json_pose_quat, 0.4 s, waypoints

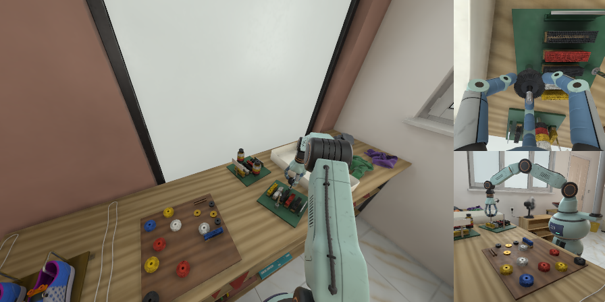R 446 -464 110, -1 1 -100, 17 99 1, 48, tips 0 -32 146, 28 16 146, -27 16 146. Base. Camera 48 172 780, 73 -36 -58, -44 -90 0
{"arm": {"position": [0.446, -0.464, 0.110], "rotation": [0.006, -0.085, -0.996, -0.003], "gripper": 0.048, "thumb": [0.000, -0.032, 0.146], "index": [0.028, 0.016, 0.146], "middle": [-0.027, 0.016, 0.146]}, "base": [0.000, 0.000, 0.000]}

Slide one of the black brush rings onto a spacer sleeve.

{"arm": {"position": [0.447, -0.463, 0.062], "rotation": [0.003, -0.085, -0.996, 0.001], "gripper": 0.033, "thumb": [0.000, -0.024, 0.144], "index": [0.015, 0.012, 0.142], "middle": [-0.015, 0.011, 0.142]}}
